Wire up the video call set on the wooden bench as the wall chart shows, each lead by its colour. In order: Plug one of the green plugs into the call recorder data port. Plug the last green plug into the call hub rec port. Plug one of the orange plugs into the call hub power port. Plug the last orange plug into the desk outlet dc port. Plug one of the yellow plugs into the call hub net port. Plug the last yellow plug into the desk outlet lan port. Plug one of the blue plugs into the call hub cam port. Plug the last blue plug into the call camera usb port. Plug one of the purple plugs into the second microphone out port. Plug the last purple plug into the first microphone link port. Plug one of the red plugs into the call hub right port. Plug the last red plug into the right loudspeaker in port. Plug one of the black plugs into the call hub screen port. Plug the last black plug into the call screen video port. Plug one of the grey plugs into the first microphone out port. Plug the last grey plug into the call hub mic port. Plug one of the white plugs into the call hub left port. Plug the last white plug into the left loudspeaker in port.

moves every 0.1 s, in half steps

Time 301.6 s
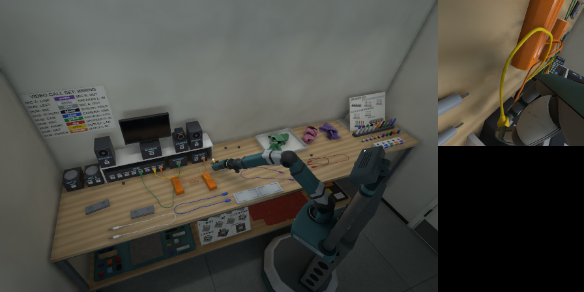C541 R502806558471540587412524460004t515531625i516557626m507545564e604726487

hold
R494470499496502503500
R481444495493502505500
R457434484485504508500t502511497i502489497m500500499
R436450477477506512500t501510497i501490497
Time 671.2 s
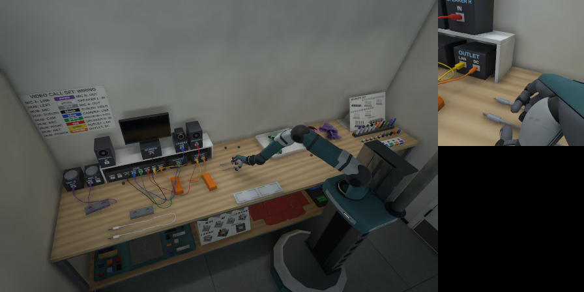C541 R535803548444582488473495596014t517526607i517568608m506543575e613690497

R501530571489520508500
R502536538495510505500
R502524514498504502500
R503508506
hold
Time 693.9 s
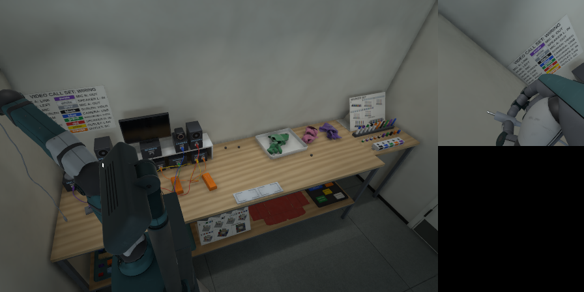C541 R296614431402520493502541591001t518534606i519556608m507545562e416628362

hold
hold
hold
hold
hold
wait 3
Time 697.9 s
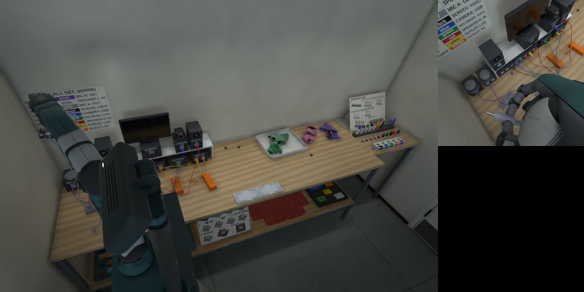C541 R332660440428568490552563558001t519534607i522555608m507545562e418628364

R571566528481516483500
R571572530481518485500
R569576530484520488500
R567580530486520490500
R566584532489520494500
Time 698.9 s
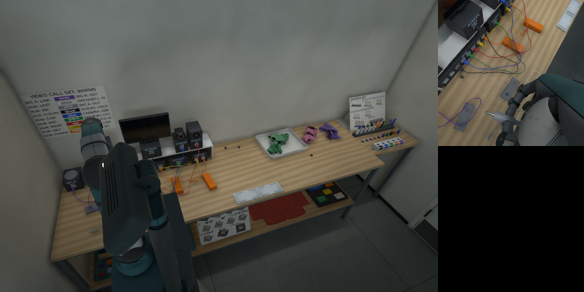C541 R365705456435576500575563521001t519534607i522555608m507545562e418629369

R542596536500522502500
R536598537503520504500
R530602538505520503500
R520602539507518505500
R510604541509516505500
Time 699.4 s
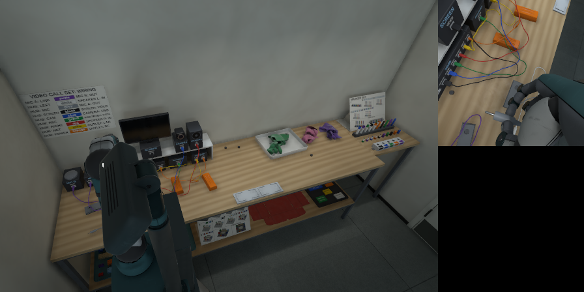C541 R372728465435575513576565510001t519534607i522555608m507545562e415632381

R496602539509514507500
R484600539511512508500
R469598537513508508500t503511494
R456594533514506510500
R441588527512504510500
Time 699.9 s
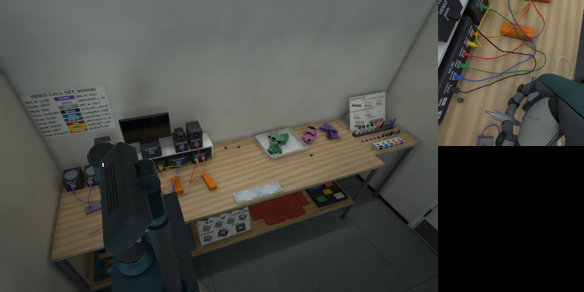C541 R366758476431568527572569508001t519534607i522555608m507545562e406641399

R430582521512502510500
R427572515510500511500
R429562513510498511500
R425560511510498511500
R417562513508498511500
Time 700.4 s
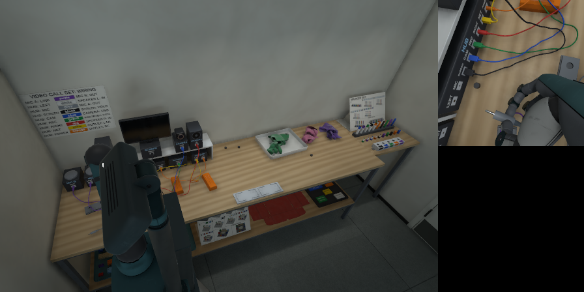C541 R348776481426559532565574514001t520534607i522555608m507545562e394655410

R413566515507496509500
R412570517507496509500
R416570521505496507500
R421568526503496506500
R432562529503496504500
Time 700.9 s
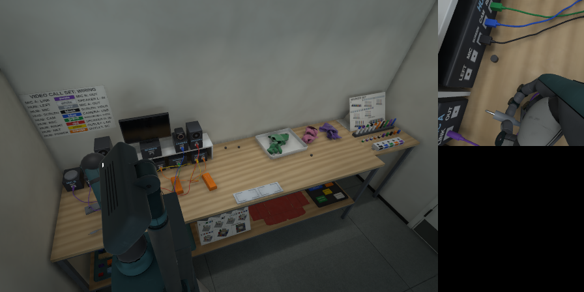C541 R329793485422553532560578519001t520534607i522555608m507545562e380674418

R440558531502496502500
R444556541502496500500
R447554549
R457542551
R473528549
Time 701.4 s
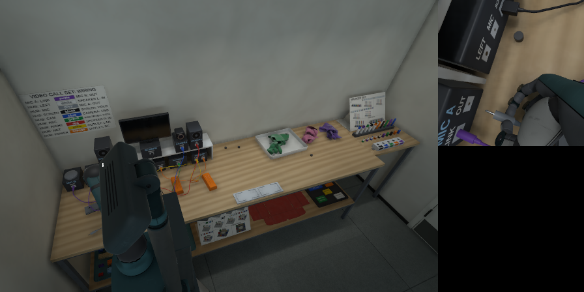C541 R314808496420552530559578521001t520534607i522555608m507545562e374696423

R486512530502502502500
R496502511
Rt502510495i498491494
R500498500500500500500t501506497i498494496
Rt500505498i499495498
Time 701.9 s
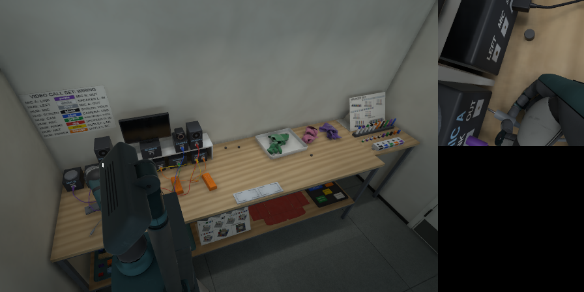C541 R312811501420552531559578521001t520534606i519555608m507545562e374701424

Ri501496498
hold
R499500504499494496500
R497500509501490492500
R497500509501488492500
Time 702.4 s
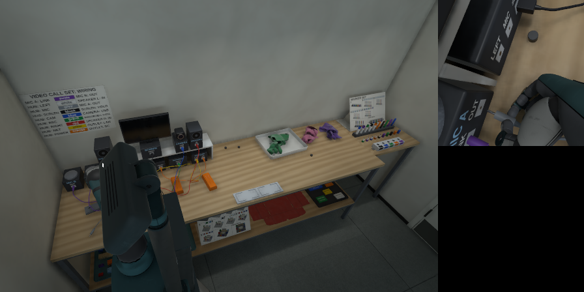C541 R311811502421554528560576523001t520534606i519556608m507545562e374702424

R497500509501488492500
R499500508499488492500
R499498508499488492500
R499498506
hold
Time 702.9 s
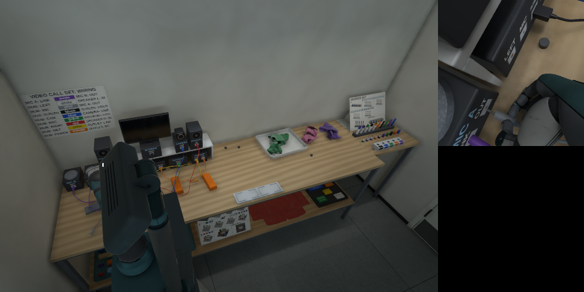C541 R311811503422559520563572529001t520534606i519556608m507545562e374705425

hold
hold
R502500500
R504502501
hold
R502500500500500500500
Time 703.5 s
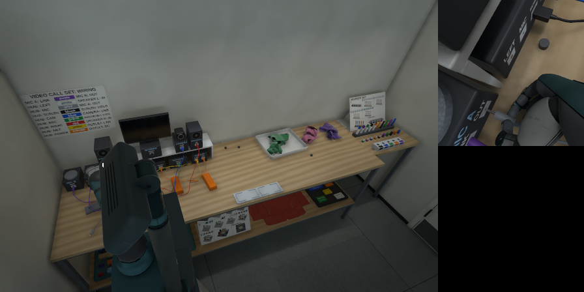C541 R311811504422559521563572529001t520534606i519556608m507545562e375705425

hold
hold
Rt499504498i501495497
R500498502
hold
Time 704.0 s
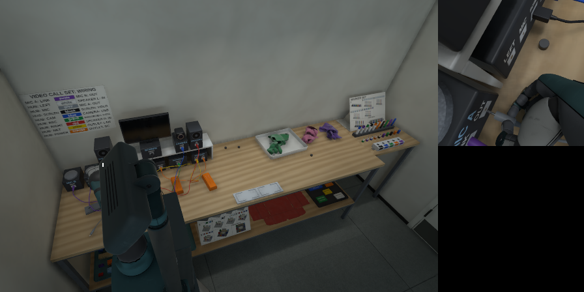C541 R311811504422559521563572529001t519534606i519555608m507545562e375705425

R498498502
R499500504
R499500504
hold
R498498502
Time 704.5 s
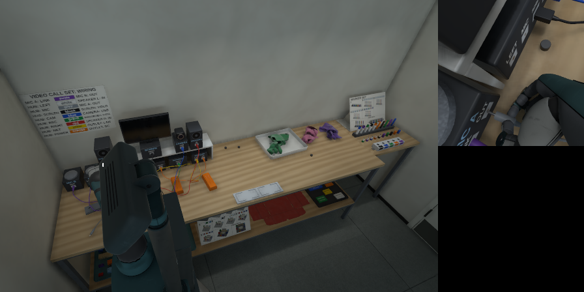C541 R311811505422559521563572529001t519534606i519555608m507545562e375706425

R499500504
R499500504
R497500505i501494496
R497498505t501506498i501493496
Rt501507497i501492495
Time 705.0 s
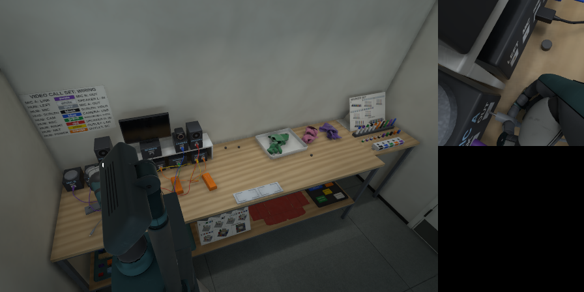C541 R311811505422559521563572529001t517534606i519556608m507545562e375707426

Rt502508497i502491495
Rt502509496
Rt502510496i502489494
R498498500
R499500496i500489493
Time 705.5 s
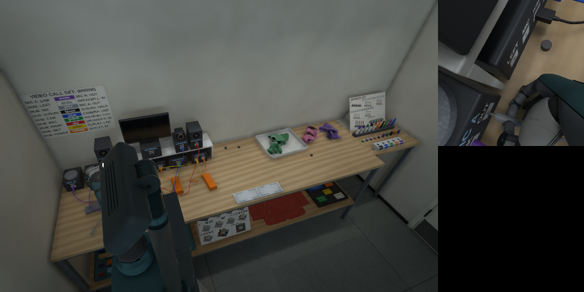C541 R311811505422559521563572529001t517535606i521556608m507545562e375707426

R501502496
R504502499t502509496i499490494
R502500502t502506497i498493495
R500500502t502504498i499494496
R498500502i501495497
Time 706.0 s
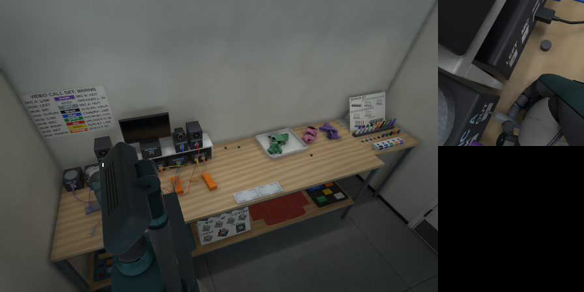C541 R311811505422559521563572529001t518534607i519555608m507545562e375707426

R499500504
R500500502
hold
hold
R498500500498502500500
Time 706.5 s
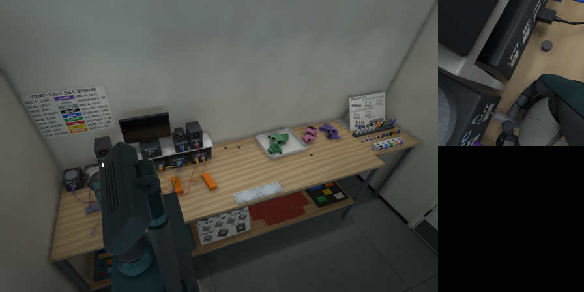C541 R311811505422559521563572529001t518534607i519555608m507545562e375707426

R498498500498506502500
R496498501496506503500
R496498503496506501500
R498500502498504500500
Rt501505498
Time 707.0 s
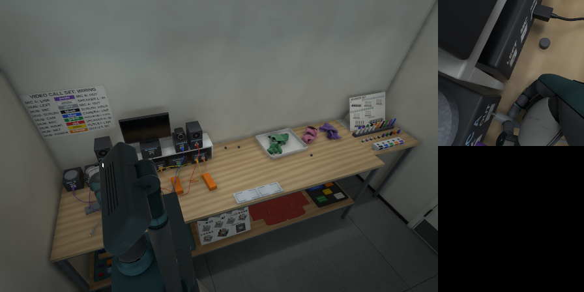C541 R311811506422559523563574524001t518534607i519555608m507545562e375708426

hold
hold
R498500502t501507497i501493495m500500501
R495502505t502509496i502492494
R493502509t502510496i502491494
R494500511t502512495i502489493
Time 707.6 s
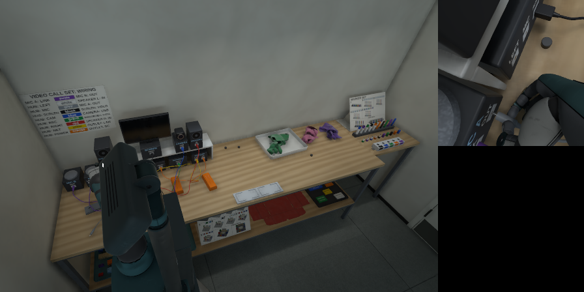C541 R310812506423559523563574524001t518534606i519555608m507545563e375710426

R496498513t502513494i502487492
R494498513t503515492i502485490
R492498515t504517491i501483488
R493500517t505518490i502482487
R492500515
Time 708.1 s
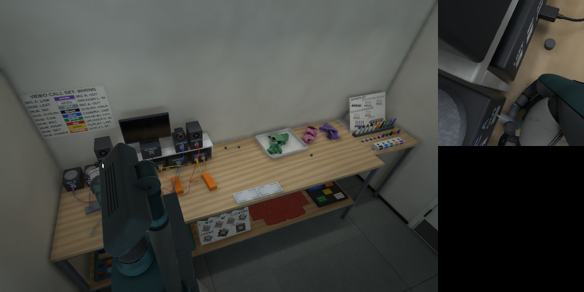C541 R310811508423559523563573524001t516534606i519555608m507545563e375712426

Rt504518489i504483488
hold
hold
R496500511
hold
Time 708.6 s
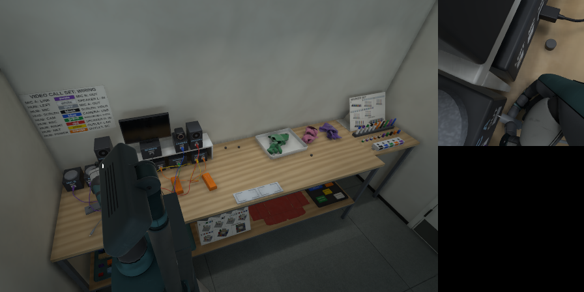C541 R309811508423559523563573524000t514535606i519555608m507545563e375713426

R493500509
R493498509
R496494511
R496492511
R496494511
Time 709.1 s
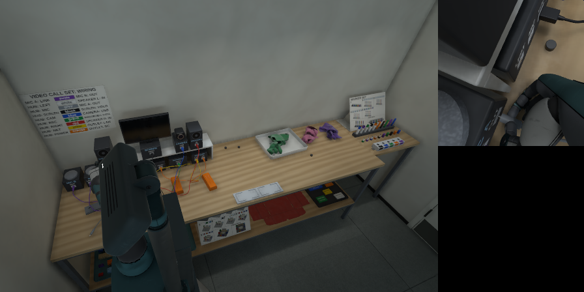C541 R310811509423559523564573524000t514535606i519555608m507545563e375712426

hold
hold
R498496510
R500498512
R500500512
R498502512
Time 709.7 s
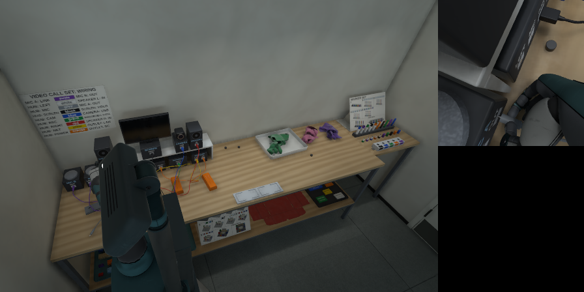C541 R310811509423559523564573524000t514535606i519555608m507545563e375713426

R498504510
R496506511
R493506509
R491506509
R489506508
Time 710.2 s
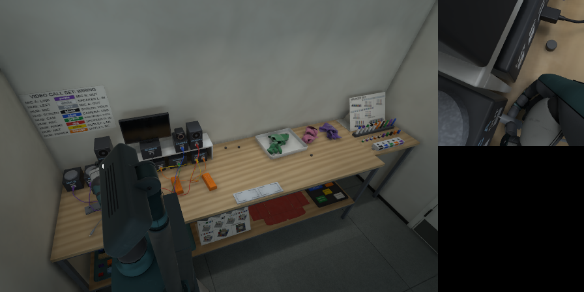C541 R310811509423559523563573525000t514535606i519555608m507545563e375714426

R489504508
R487502508
R489498510
hold
R492496511
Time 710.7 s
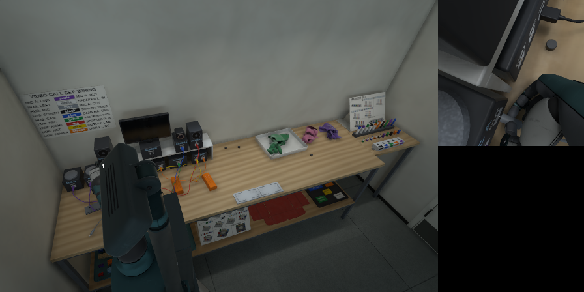C541 R309811509423559523563573524000t514535605i519556608m507545563e375713426

R494494511
R496494513
hold
hold
R500502502500500500500
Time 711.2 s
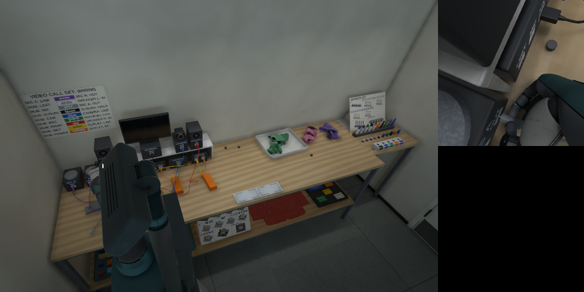C541 R309811509423559523564573524000t514535605i519556609m507545563e375713426

hold
hold
hold
R500500500
hold
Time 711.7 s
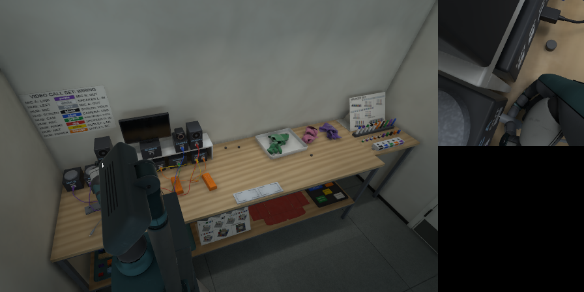C541 R309811509423559523564573524000t515535606i519555609m507545563e375713426

hold
R500500502
R500500500
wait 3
Rt503514492i503486490
Rt501506498i501494497
Rt500499500i500501500
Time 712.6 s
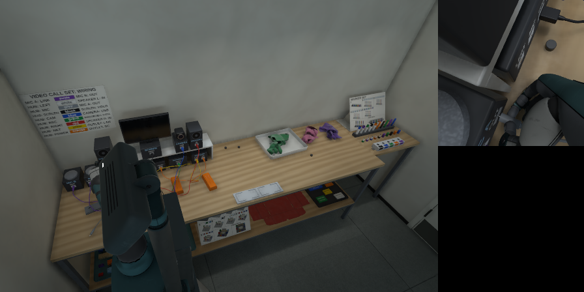C541 R309811509423559523564573524000t515535606i519555609m507545563e375712426

Rt500496501i499503500
Rt500495501i499505500
Rt501492501i499510499m500499504
Rt502494501i499507499m500498507
Rt502499499m500498508
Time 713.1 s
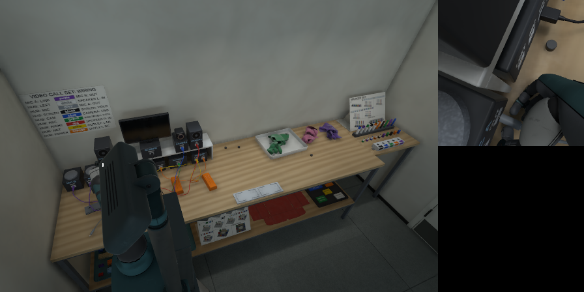C541 R309811509423559523564573524011t515528607i518563608m507545565e375712426

Rt502502499i500500499m500500506
Ri500499500m500500504
hold
Rt500501500
Rm500500501
R499498496
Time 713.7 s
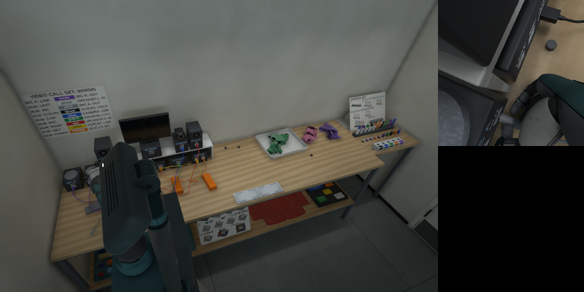C541 R309811509423559523564573524010t517529606i518565608m507543574e375712426

R500496490502500502500
R502496484
R505498477500498500500
R504500475
R505500477500498500500
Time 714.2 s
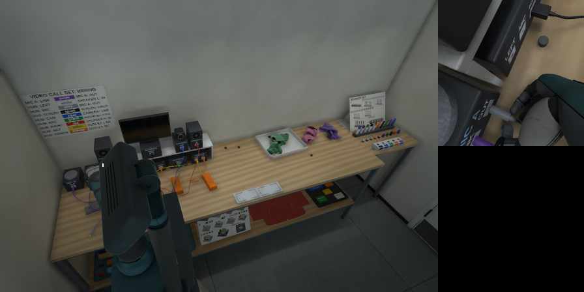C541 R310811504422559522563574525010t517529606i518565608m507543574e374706425

R504500485
hold
R500500498
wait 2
Rt500504500i500495500
hold
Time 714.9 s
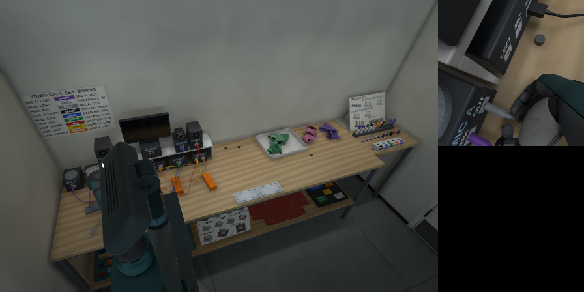C541 R310811502422559522563574525009t517529606i518564608m507543574e374704425

Ri501495500
Rt501503500i501495500
Rt500502500i500495500
Rt500502500i500495500
Rt500502500i500500499
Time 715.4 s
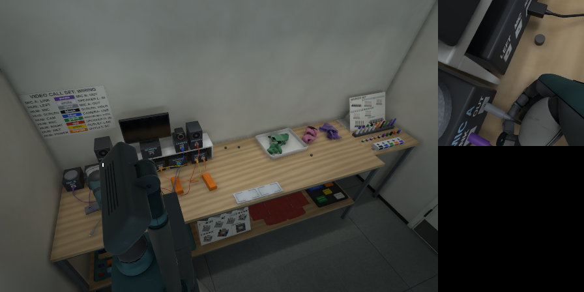C541 R311811502422559522563574525000t518535606i518556608m507543574e374704425

Rt500503500
Rt500503500
Rt500503500i500501500
Rt500504500
Rt500504500
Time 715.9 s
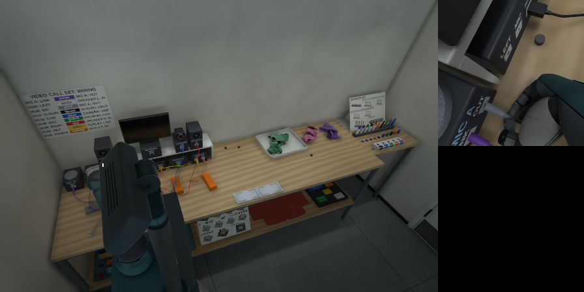C541 R310811502422559522563574525000t518539607i519558608m507543574e374704425

Rt500500499i500498499
Rt501503497i501495498m500500498
Rt501505496i501492497m500500497
Rt501506496i501493497m500500497
Rm500500497
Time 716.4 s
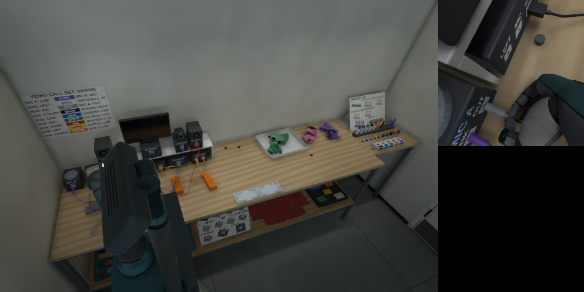C541 R310811502422559522563574525000t518540606i519556607m507543571e374704425

Rm500500497
Rm500500497
Rm500500497
Rm500500497
hold
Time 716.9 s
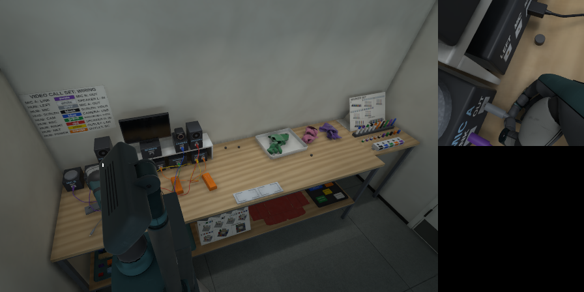C541 R310811502422559522563574525000t518540606i519555607m507543567e374704425

R502502500m500500497
R502504498498500498500
R500504502
R499502504m500501499
R497500509
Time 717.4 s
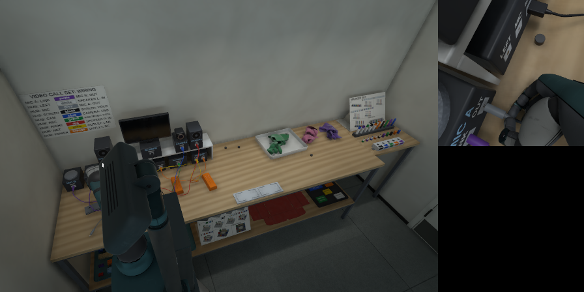C541 R311811502423559522563573525000t518540605i519555607m507544564e374705425

R496498511
R494498515
R493498517
R493498517
R491496520
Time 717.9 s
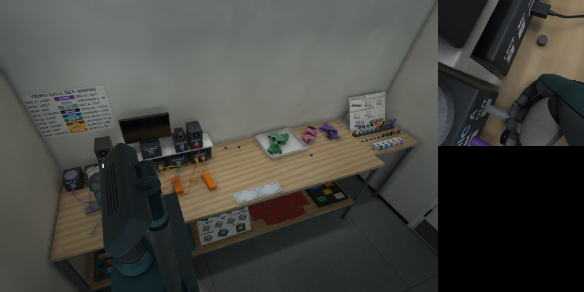C541 R310811504423560522563573524000t516540605i519555607m507544563e374708425

hold
hold
R494496515
hold
R494496513m500501499
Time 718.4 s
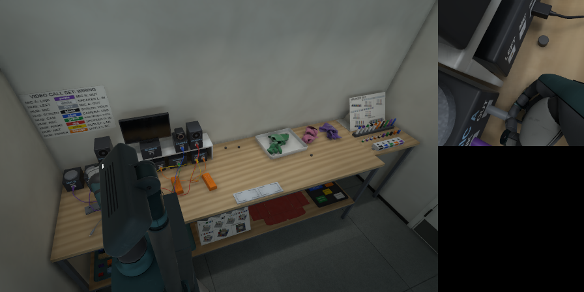C541 R310811504423560522564573524000t516539605i519555607m507544563e374708425

R497498507500500500500t502502499i500498499m500500501
R502500498t501494501i499506500m500500506
R499500494t501490502i498511501m499499510
R499502494t501491500i498512501
Rt501491501i499507501m500500505
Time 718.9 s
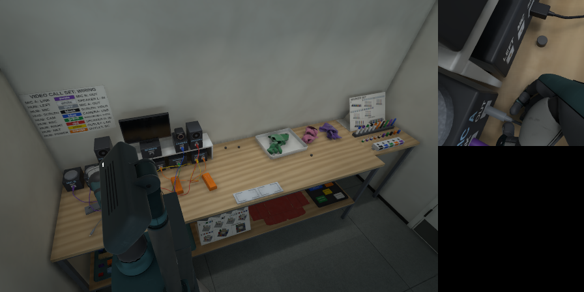C541 R311811504423560522564573524006t517532606i518563607m506544571e374707425

R499498496t501495500m500500502
R502492488t500498501
R506482475500498500500m500500501
R513472468
R519466465
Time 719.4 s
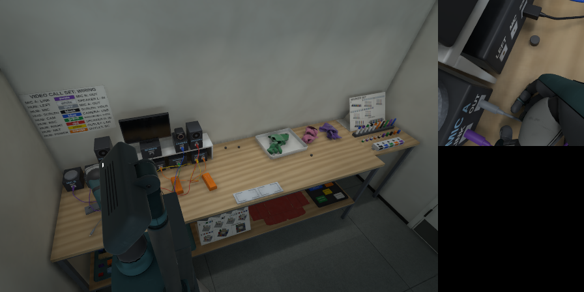C541 R312808499423560521563573525014t517527607i517568608m506544574e374699424

R522456458
R525446452
R524448456500498498500
R519460467
R509478480
